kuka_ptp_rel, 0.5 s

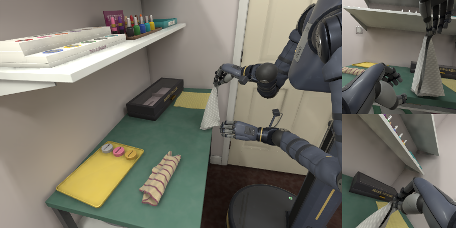R joints 18 1 -72 123 -68 -113 57, 405 -21 715, 59 -26 -77, 70 -31 64, 0, tips 15 40 126, 22 52 126, 5 51 126, -13 47 122, -27 49 109. L joints -20 28 -58 110 84 59 -32, 326 53 532, 73 -47 -50, -69 -51 -51, 30, tips 15 -24 124, 21 -69 125, 4 -69 126, -13 -70 122, -27 -72 109. Torso joints 785. Base. Camera 230 784 1021, 40 -77 -50, -90 -44 -6

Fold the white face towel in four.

L: PTP_REL {A1 -1.71, A2 -9.41, A3 1.39, A4 -3.38, A5 1.72, A6 6.25, A7 7.83}
L: GRIP(30.3)
